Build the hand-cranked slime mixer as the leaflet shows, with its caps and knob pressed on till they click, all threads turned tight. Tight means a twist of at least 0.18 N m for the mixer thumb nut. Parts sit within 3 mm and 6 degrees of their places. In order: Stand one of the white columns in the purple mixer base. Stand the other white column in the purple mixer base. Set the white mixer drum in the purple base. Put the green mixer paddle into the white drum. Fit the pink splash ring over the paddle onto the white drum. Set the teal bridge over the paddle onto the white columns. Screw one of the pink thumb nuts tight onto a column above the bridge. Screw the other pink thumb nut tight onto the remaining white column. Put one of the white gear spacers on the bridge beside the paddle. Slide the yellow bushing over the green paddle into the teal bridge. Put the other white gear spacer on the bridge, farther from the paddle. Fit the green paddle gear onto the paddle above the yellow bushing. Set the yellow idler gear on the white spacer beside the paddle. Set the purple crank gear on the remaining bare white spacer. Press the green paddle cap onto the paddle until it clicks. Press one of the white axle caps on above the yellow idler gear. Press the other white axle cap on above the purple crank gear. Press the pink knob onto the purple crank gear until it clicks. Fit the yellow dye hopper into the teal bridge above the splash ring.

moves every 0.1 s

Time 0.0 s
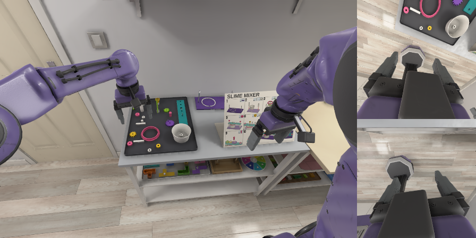C545 R571604329500600500596500528094e535507265 L460606359500600500596500528094e434536280 E484545

hold
B500500496
B500500486
B500500470
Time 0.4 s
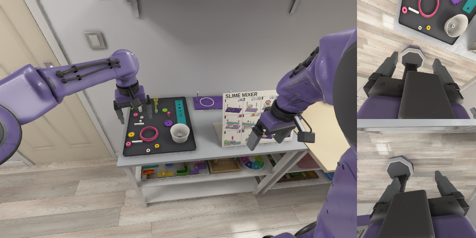C545 R571604329500600500596500528094e535507265 L460606359500600500596500528094e435536280 E484545

R502500499 L502500500 B500500455
B500500442
B500500432
L502499500 B500500424
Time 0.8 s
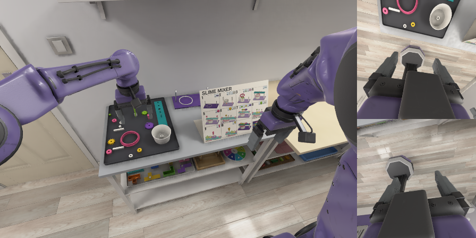C545 R571604329500600500596500528094e534507266 L460606359500600500596500528094e433536278 E484545

R501500499 B500500420
L501499500 B500500419
B500500422
B500500428
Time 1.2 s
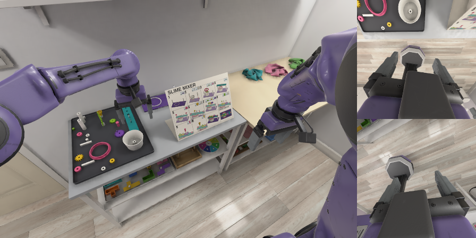C545 R571604328500600500596500528094e534507266 L460606359500600500596500528094e433536278 E484545

B500500437
B500500448
R498499500 L498500499 B500500462
B500500477
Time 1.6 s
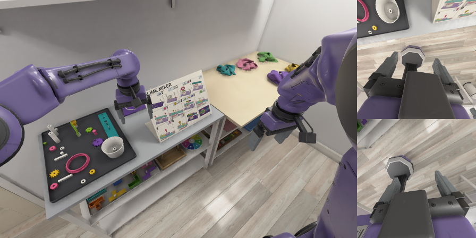C545 R571604329500600500596500528094e534507266 L460606359500600500596500528094e434536280 E484545

L497500499
R497500501
hold
L499500500
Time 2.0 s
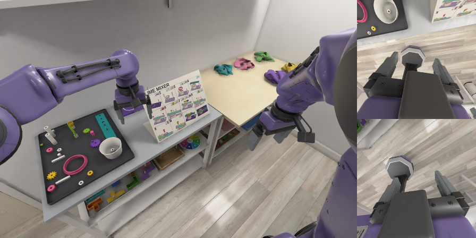C545 R571604329500600500596500528094e535507265 L460606359500600500596500528094e435536280 E484545

hold
R501500500
hold
hold
hold
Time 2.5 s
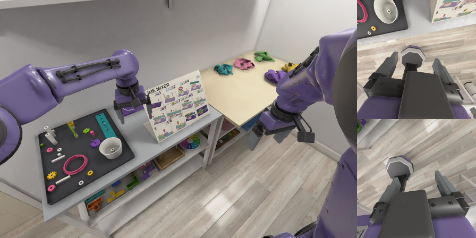C545 R571604329500600500596500528094e535507265 L460606359500600500596500528094e434536280 E484545

B504500496
B513500487
B526499475
B538499463
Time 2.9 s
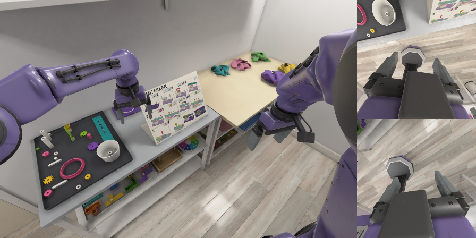C544 R571603329500600501596500528094e535507268 L460605359500600500596500528094e435536284 E484545

L501503505 B548498454
R501502504 B557497446
L502501502 B564496438
B569496434
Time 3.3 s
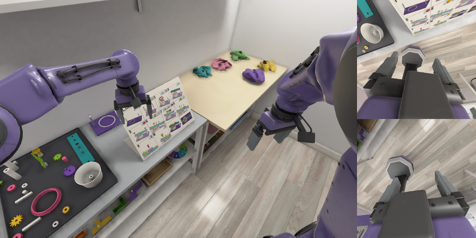C545 R571604329500600500596500528094e535507266 L460606359500600500596500528094e435536280 E484545

B571496432
R501501500 B573495431
B572495431
R501500499 B568496435
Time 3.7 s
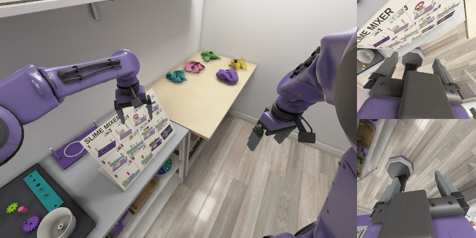C545 R571604329500600500596500528094e536507268 L460606359500600500596500528094e436536285 E484545

B562497442
B554497449
B545498456
R500499498 B534498467
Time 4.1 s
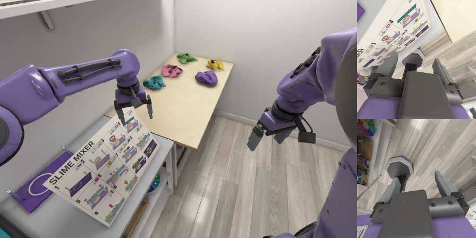C545 R571604328500600500596500528094e535507266 L460606358500600500596500528094e435536282 E484545

L500498497 B523499479
L499498497
R499498498 L498498496
hold
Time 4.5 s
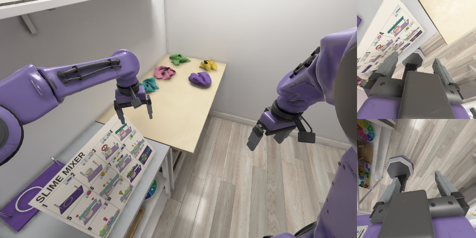C545 R571604328500600500596500528094e535507264 L460606358500600499596500528094e435536279 E484545

hold
hold
R500502502
R500501501
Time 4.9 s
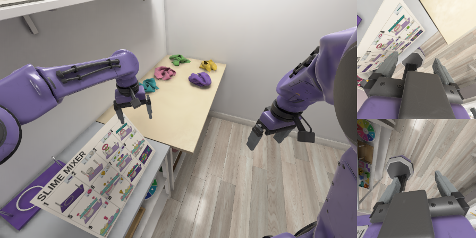C545 R571604329500600500596500528094e535507265 L460606358500600500596500528094e434536280 E484545

hold
hold
E505500
E524500
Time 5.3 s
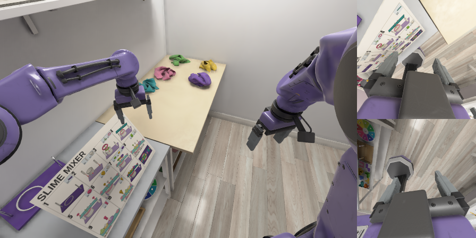C545 R571604329500600500596500528094e535507266 L460606359500600500596500528094e435536280 E484545

E553501
E588502
E620503
E644503
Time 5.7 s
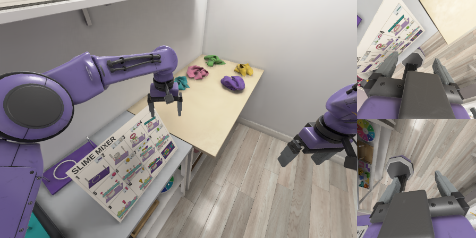C545 R595604306500600500600500500094e543507255 L497606365500600500600500500094e451536296 E500545

E658503
E661503
E652503
E631503
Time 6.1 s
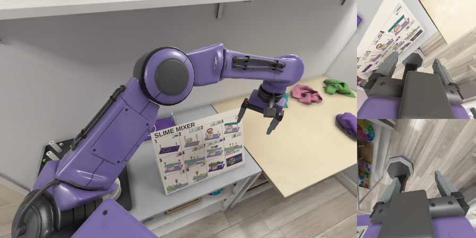C546 R621603235500600500580500440094e549507225 L578606341500600500580500440094e500535314 E537546

E601502
E565501
hold
hold
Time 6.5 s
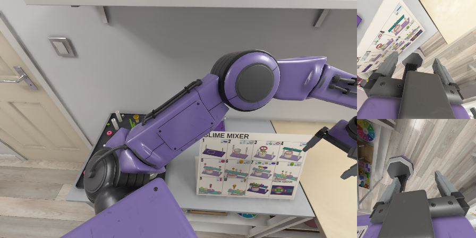C546 R615603194500600500555500417094e544506209 L611606309500600500555500416094e528535309 E557546

hold
hold
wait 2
L492499505500500500460
L482498511500500500460
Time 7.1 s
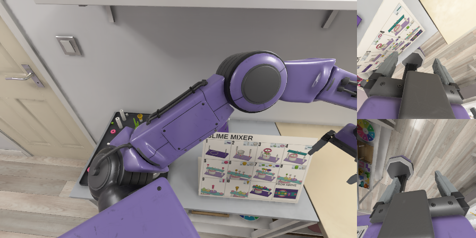C546 R614603192500600500554500416094e544506208 L612606307500600500554500416089e529535309 E558546

L466495520500500500460
L453494527500499500480
L444494533
L439495536e447472530
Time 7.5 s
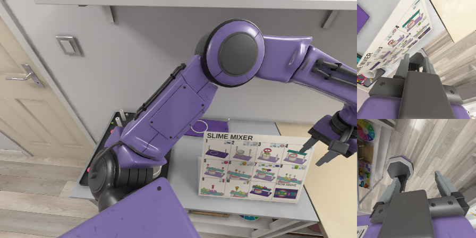C546 R614603192500600500554500416094e544506208 L599604315500600500554500416038e518526316 E558546

L437498537
L436500537
L436502538
L436502538500499501500e442492524
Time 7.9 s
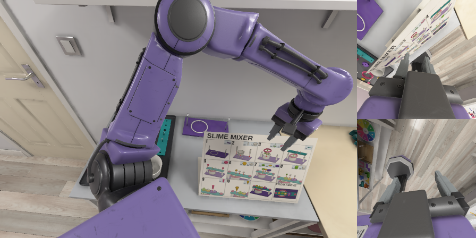C546 R614603192500600500554500416094e544506208 L578604327501600500554500416038e499519325 E558546

L436502538
L435502538
L436502538
L437502537500499501500e440506514
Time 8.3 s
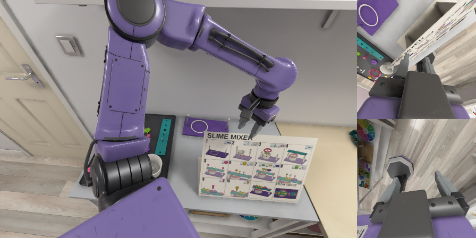C546 R614603192500600500554500416094e544506208 L560604338501600500555500416038e479517331 E558546

L445502532e447509511
L453502527e453514513
L461502522e452534526
L463501521500500502500e446568544
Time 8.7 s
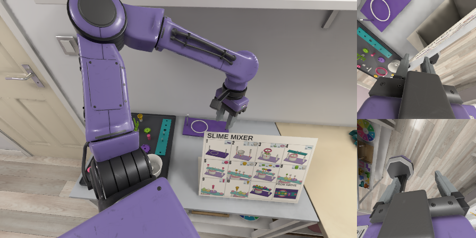C546 R614603192500600500554500416094e544506208 L540605348501600500556499417038e461522336 E558546

L462502523e443598550
L459502527e448611541
L454502531
L448502533501499501500
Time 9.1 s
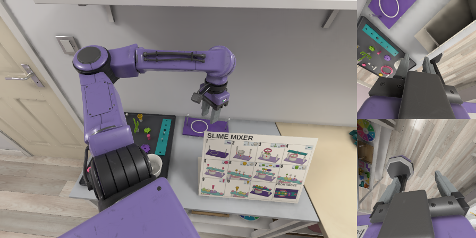C546 R614603192500600500554500416094e544506208 L527605356501600499555499417038e444556350 E558546

L443505535501499501500e472608494
L439510538501498501500e473584482
L436515540e470555474
L435519540e467534471
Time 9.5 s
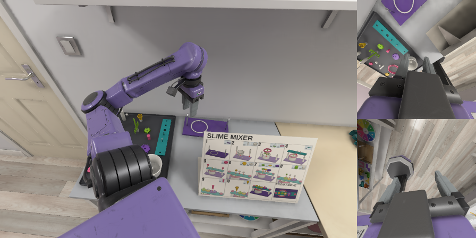C546 R614603192500600500554500416094e544506208 L508608367502600499556498417038e434588346 E558546

L435520539e469523471
L436521538501499502500e472516472
L437520537e475512473
L437521537e478509475
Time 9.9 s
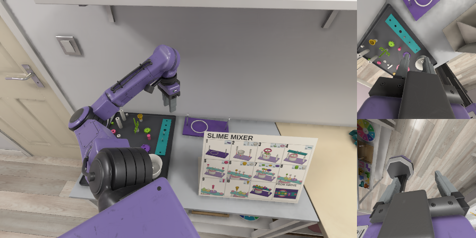C546 R614603192500600500554500416094e544506208 L488614379502600500557499418038e425595337 E558546

L437521537e482507478
L437522537e485505481
L437521537500499501500e488502485
L437521537e490500488
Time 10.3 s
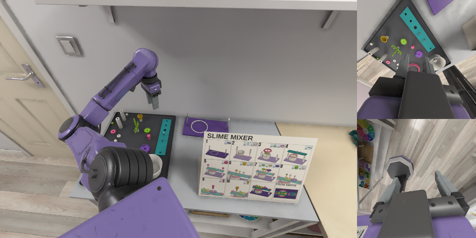C546 R614603192500600500554500416094e544506208 L471620390501600499557499418038e419597330 E558546

L437521537e495502493
L437521536501499501500e498502497
L437521536e502504501
L437521536e507505506
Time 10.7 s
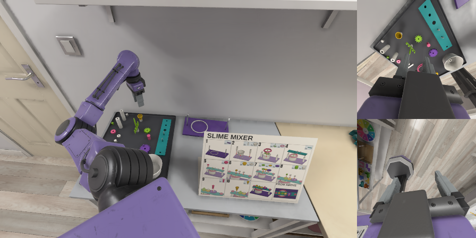C546 R614603192500600500554500416094e544506208 L448628403501600499558499418038e418598329 E558546

L437522536501499501500e512506511
L438524536e516504515
L440526535e517498519
L443526533e518490523
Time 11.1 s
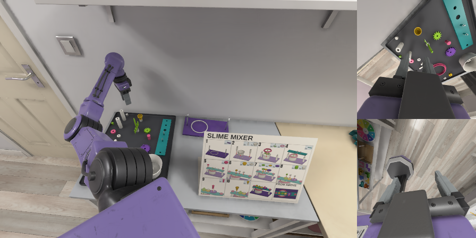C546 R614603192500600500554500416094e544506208 L428636415502600499558498419038e423599333 E558546

L449524529e518483524
L460519522
L472512515501499502500
L484506508
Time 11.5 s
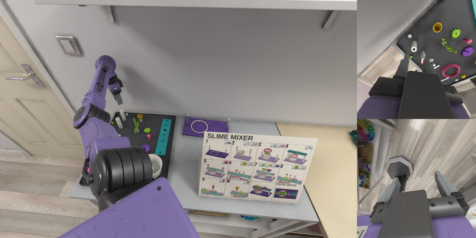C546 R614603192500600500554500416094e544506208 L414643423501600499558498419038e429593341 E558546

hold
hold
hold
hold
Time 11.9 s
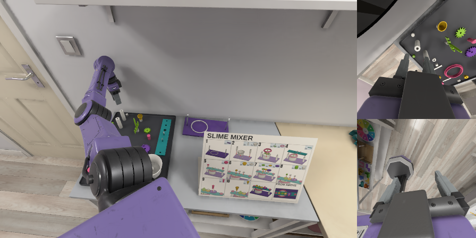C546 R614603192500600500554500416094e544506208 L412643424500600500559500419038e429591342 E558546

hold
R500505500e500505500 L500504500e500506499
R500513500e500513500 L500512500e500514499
R500523500e501522500 L500522500e500523499
R500529500e501527500 L500529500e500528500
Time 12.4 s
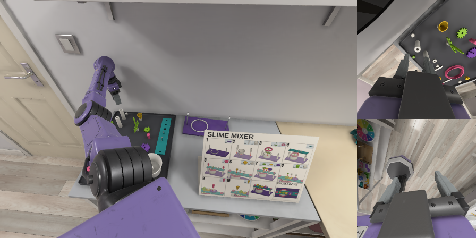C546 R614604192500600500554500416094e544507209 L412643424500600500559500419038e429593342 E558546

R500532500e502529500 L500532500e500529500
R500530500e501528500 L500530500e500529500
R500524500e498527500 L500524500e499527500
R500514500e497519500 L500514500e499519500
